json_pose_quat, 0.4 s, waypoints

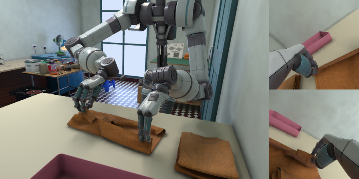R 692 -42 910, 42 -1 -91, 91 -3 42, 0, tips 22 51 151, 30 71 154, 6 70 153. L 701 269 883, 21 4 -98, -96 -16 -21, 0, tips 21 -47 154, 31 -63 155, 6 -61 155. Base. Camera 1207 520 1245, -82 -49 -31, -52 85 3
{"right": {"position": [0.692, -0.042, 0.910], "rotation": [0.154, 0.702, 0.679, 0.150], "gripper": 0.000, "thumb": [0.022, 0.051, 0.151], "index": [0.030, 0.071, 0.154], "middle": [0.006, 0.070, 0.153]}, "left": {"position": [0.701, 0.269, 0.883], "rotation": [0.084, -0.758, 0.644, -0.068], "gripper": 0.000, "thumb": [0.021, -0.047, 0.154], "index": [0.031, -0.063, 0.155], "middle": [0.006, -0.061, 0.155]}, "base": [0.000, 0.000, 0.000]}

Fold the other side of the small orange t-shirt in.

{"right": {"position": [0.668, -0.043, 0.892], "rotation": [0.201, 0.723, 0.637, 0.174], "thumb": [0.023, 0.059, 0.148], "index": [0.029, 0.063, 0.151], "middle": [0.006, 0.068, 0.152]}, "left": {"position": [0.685, 0.267, 0.873], "rotation": [0.142, -0.760, 0.625, -0.113], "thumb": [0.023, -0.065, 0.148], "index": [0.029, -0.050, 0.150], "middle": [0.006, -0.057, 0.152]}}
